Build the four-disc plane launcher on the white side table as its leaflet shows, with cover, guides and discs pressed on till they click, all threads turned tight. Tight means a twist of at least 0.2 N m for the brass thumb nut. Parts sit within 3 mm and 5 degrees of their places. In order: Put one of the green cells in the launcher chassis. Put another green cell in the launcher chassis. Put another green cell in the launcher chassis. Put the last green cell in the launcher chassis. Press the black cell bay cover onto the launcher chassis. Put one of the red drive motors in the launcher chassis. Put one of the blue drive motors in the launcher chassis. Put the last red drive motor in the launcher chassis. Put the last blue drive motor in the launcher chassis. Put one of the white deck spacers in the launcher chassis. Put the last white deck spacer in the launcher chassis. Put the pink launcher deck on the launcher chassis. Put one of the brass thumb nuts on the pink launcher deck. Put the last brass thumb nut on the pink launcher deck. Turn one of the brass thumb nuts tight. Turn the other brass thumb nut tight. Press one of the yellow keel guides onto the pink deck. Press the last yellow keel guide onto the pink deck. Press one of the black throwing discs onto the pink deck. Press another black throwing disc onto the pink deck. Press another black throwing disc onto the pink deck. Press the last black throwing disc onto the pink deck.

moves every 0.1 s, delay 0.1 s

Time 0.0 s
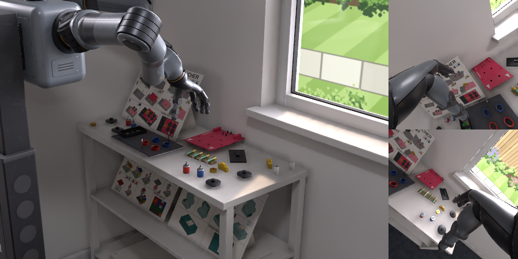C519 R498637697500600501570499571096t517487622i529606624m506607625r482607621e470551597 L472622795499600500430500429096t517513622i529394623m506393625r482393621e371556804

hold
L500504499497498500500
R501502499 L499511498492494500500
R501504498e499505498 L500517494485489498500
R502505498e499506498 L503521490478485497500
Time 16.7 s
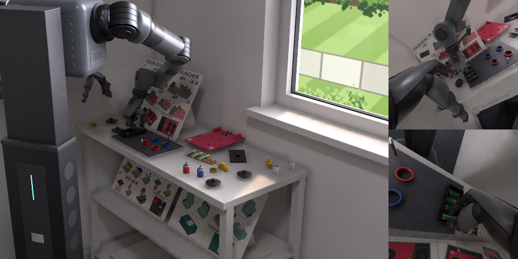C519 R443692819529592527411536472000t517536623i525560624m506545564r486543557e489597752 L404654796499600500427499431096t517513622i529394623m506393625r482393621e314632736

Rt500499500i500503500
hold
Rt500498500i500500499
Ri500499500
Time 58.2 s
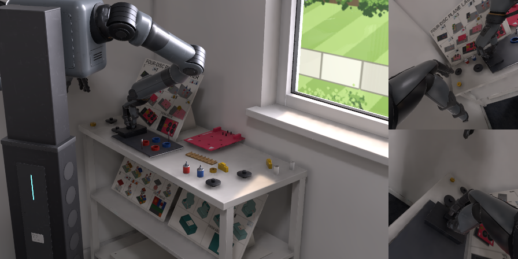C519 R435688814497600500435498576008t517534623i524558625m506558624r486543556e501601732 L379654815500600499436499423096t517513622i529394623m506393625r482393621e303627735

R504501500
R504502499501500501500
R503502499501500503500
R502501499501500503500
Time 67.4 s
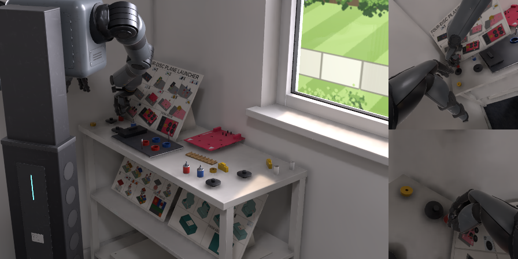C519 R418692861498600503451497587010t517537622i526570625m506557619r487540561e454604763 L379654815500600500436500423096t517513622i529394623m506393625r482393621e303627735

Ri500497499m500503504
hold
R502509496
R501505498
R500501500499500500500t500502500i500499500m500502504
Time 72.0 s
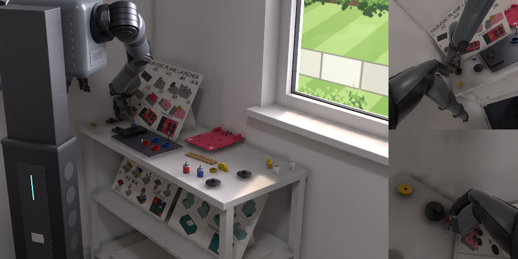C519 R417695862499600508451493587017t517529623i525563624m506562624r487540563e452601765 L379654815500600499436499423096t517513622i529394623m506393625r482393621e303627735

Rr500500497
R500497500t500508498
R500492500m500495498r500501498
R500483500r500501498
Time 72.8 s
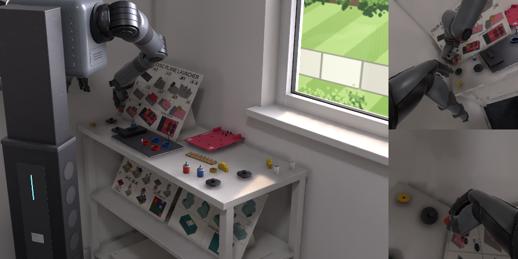C519 R417684861500600507452494587017t517529623i525563624m506562625r487541557e466597765 L379654815500600499436499423096t517513622i529394623m506393625r482393621e303627735

R520482453500520501500
R524494445499524501500
R524499442499525500500
R524501442499525500500 L500500500
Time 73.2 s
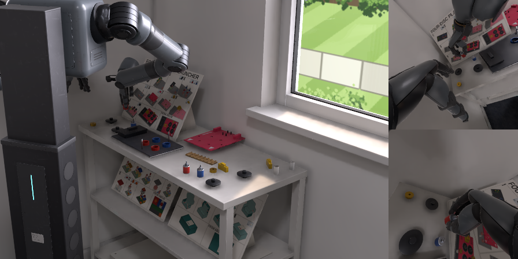C519 R426674843500600507477494597016t517530623i525563624m506562625r486543556e487602749 L379654815500600499436499423096t517513622i529394623m506393625r482393621e303627735

R523502442499525500500e520514456 L499500500
R523502441499525500500e517510458
R524502441499525499500
R524503441499525499500
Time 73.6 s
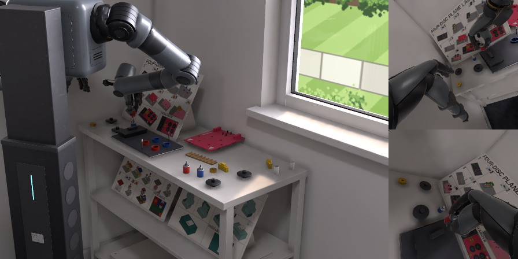C519 R437674816502600506519494598016t517530623i525563624m506562625r486543556e496609729 L379654815500600499436499423096t517513622i529394623m506393625r482393621e303627735

R524503441499525499500
R523505443499524499500e506504461 L500500500
R521509448499522499500e503502466
R517516458498518499500
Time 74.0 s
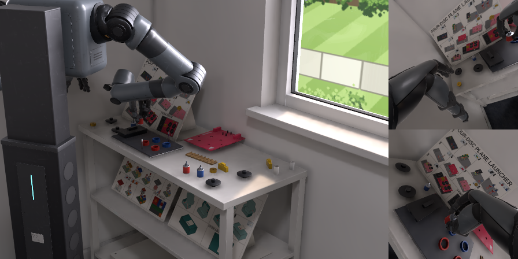C519 R447675795504600505549494587016t517530623i525563624m506562625r486543556e500611711 L379654815500600499436499423096t517513622i529394623m506393625r482393621e303627735

R509522475498510500500
R503520489499504500500
R501511496499501499500
R500504499
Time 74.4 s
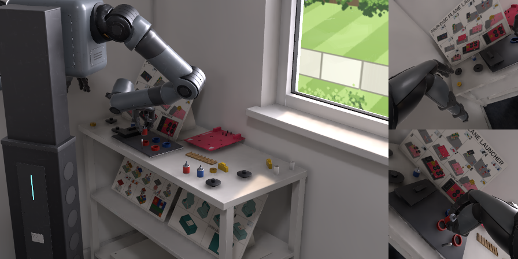C519 R452682783505600503563494577016t517530623i525563624m506562625r486543556e499613702 L379654815500600499436499423096t517513622i529394623m506393625r482393621e303627735

hold
hold
R501507499499500500500
R502515500498500500500 L501500500
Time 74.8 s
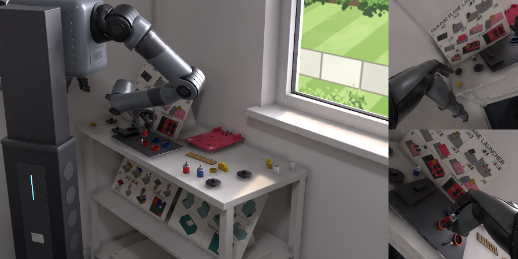C519 R452683783506600502563495577016t517530623i525563624m506562625r486543556e499613703 L379654815500600499436499423096t517513622i529394623m506393625r482393621e303627735

R501517500
R500514500499500500500 L500500500
R500512500e498503504
R500509500e499502504
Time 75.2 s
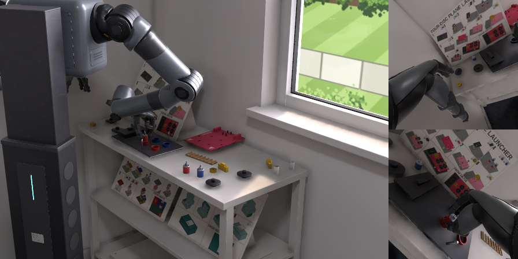C519 R452689783506600500563496577016t517530623i525563624m506562625r486543556e497615703 L379654815500600499436499423096t517513622i529394623m506393625r482393621e303627735

R500507499t500508498i500495499m500494498e498501501
R500505499e498501500
hold
hold
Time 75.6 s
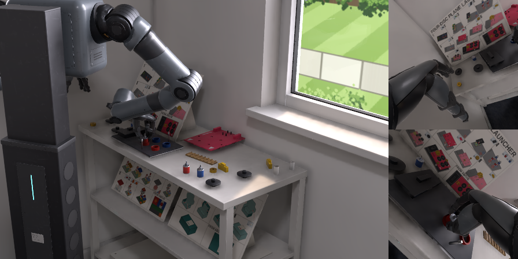C519 R452692783506600500563496577016t517529623i525563624m506562625r486543556e497616704 L379654815500600499436499423096t517513622i529394623m506393625r482393621e303627735

hold
R500501500t500507498i500497499m500496498
Rt500502500i500499500m500499500
Rt500499500i500501500m500501500
Rt500499500i500502500m500501500
Rt500498500i500502500m500502500
Rt500498500i500503500m500503500
Rt500494500i501506500m500508500r500499502
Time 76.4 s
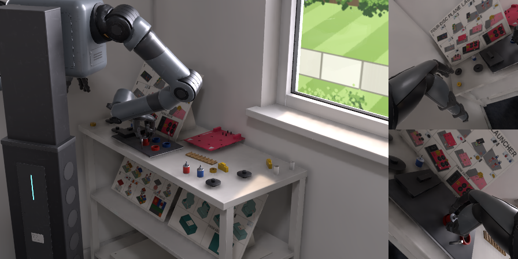C519 R452693783506600500563496577020t517528623i525565625m506564625r486543556e497616704 L379654815500600499436499423096t517513622i529394623m506393625r482393621e303627735

Ri501507500r500499505
Rr500499505
Rr500499505
R500498500r500499505
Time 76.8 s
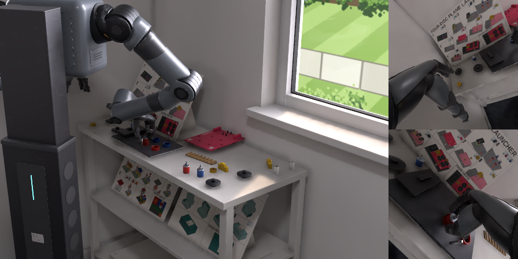C519 R452693783506600500563496577033t517522623i526571625m506571625r487542560e497616704 L379654815500600499436499423096t517513622i529394623m506393625r482393621e303627735

R500492500r500499504
R500484500r500499504
R499473502500499500500
R498466507500497500500t500497500i500503500m500503500e509490504
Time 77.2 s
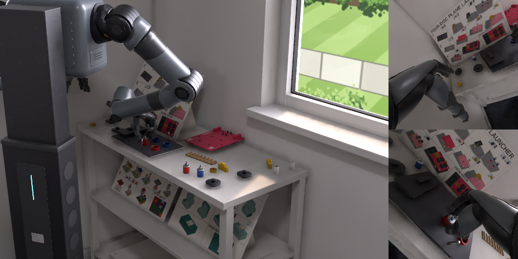C519 R452689783506600500563496578034t517522623i526572625m506572625r487541565e497615703 L379654815500600499436499423096t517513622i529394623m506393625r482393621e303627735

R493472523499490501500e508490517
R488483540498483502500e505492528
R485492550498478502500e501493534
R484497552499477502500e499492535
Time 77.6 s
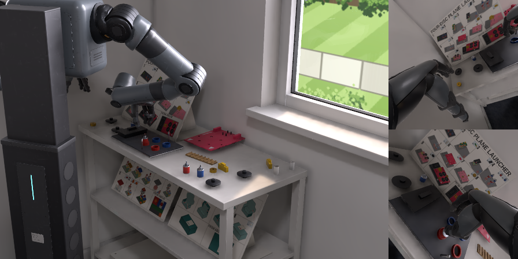C519 R450679789505600500555497584039t517519623i526575625m506574625r487540567e500611710 L379654815500600500436499423096t517513622i529394623m506393625r482393621e303627735

R484499552499477503500e497491536
R484500552500477503500e495491536
R484499552500476503500e493489537
R485501550500477502500e490488537
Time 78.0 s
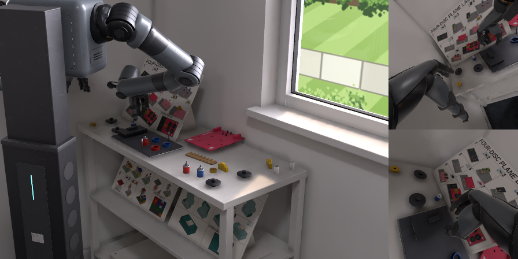C519 R442677814502600500520500598040t517519623i526575625m506575625r487540567e499608726 L379654815500600500436499423096t517513622i529394623m506393625r482393621e303627735

R486504547500479502500
R488508541501482503500
R492514527501488502500
R497517512501494501500
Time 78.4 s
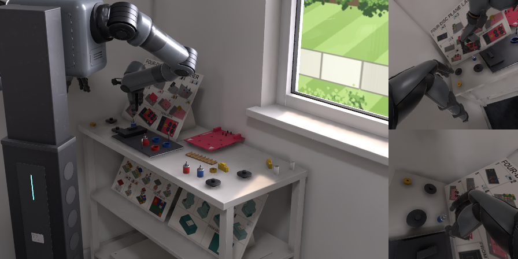C519 R436678832499600499491501600040t517519623i526575625m506575625r487540567e493604741 L379654815500600500436499423096t517513622i529394623m506393625r482393621e303627735

R499512502
R500505499
hold
hold
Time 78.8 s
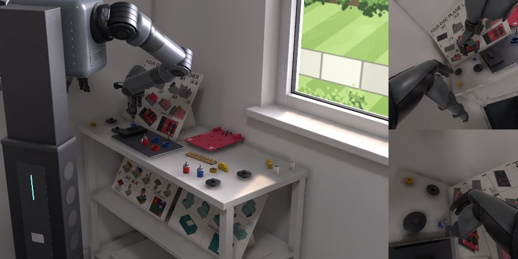C519 R434683837498600500483499599040t517519623i526575625m506575625r487540567e490605743 L379654815500600499436499423096t517513622i529394623m506393625r482393621e303627735

R500511500
R500521500
R499523500
R499519500
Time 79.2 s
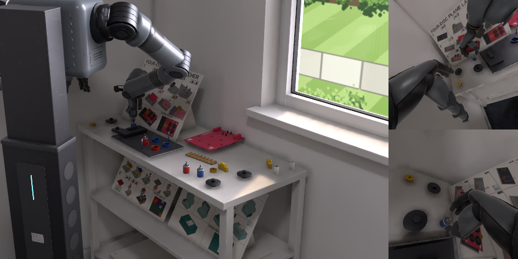C519 R434688837498600500483499599040t517519623i526575625m506575625r487540567e488607743 L379654815500600499436499423096t517513622i529394623m506393625r482393621e303627735

R499514500
R500510499
R500505500
hold
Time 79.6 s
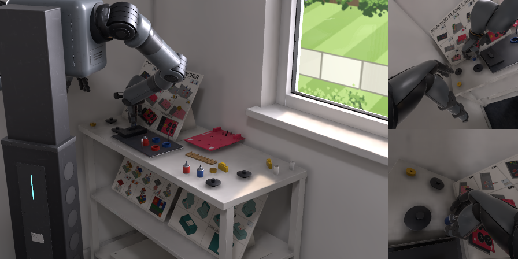C519 R434694837498600500483499599040t517519623i526575625m506575625r487540567e485610743 L379654815500600499436499423096t517513622i529394623m506393625r482393621e303627735

hold
Rt500503500i500497500m500497500
Rt500509500i499492500m500491500
Rt500512500i499488500m500488500
R501500499t500511500i499488500m500489500
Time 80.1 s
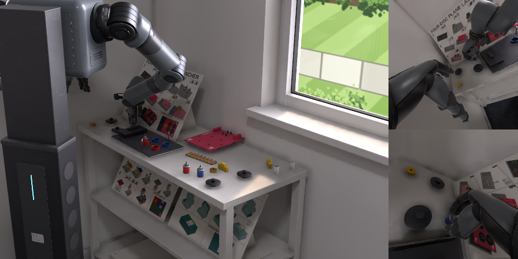C519 R434695837498600500483499599037t517520623i526574625m506573625r487540567e484611743 L379654815500600499436499423096t517513622i529394623m506393625r482393621e303627735

Rt500503501i499494500m500494500
Rt500498500i500499499m500499499
R500500500t501503499i500499499m500498499r500500499
Rt501508497i500497499m500497498r500500497
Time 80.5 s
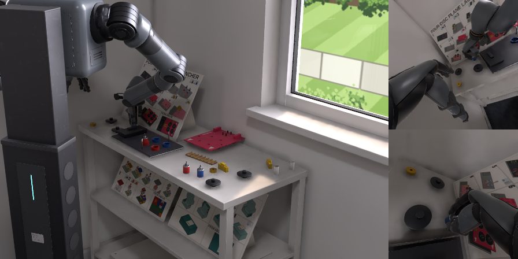C519 R434695837498600501483499599019t516528624i525563625m506563625r487540567e485611742 L379654815500600499436499423096t517513622i529394623m506393625r482393621e303627735

Rt501510497m500496498
Ri500496499r500500497
Rt500509498i500494499m500494498r500500497
Rr500500497
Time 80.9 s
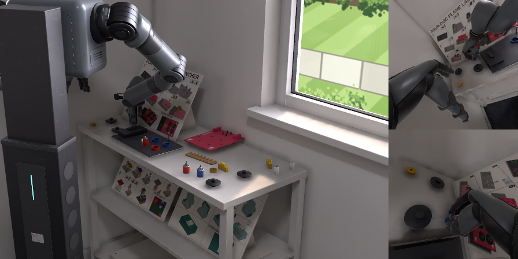C519 R434695837498600500483499599017t517530623i525563625m506563624r487540564e485611742 L379654815500600499436499423096t517513622i529394623m506393625r482393621e303627735

Rr500500497
R500499500
R500495500i500496499r500500497
R500488500e507492503
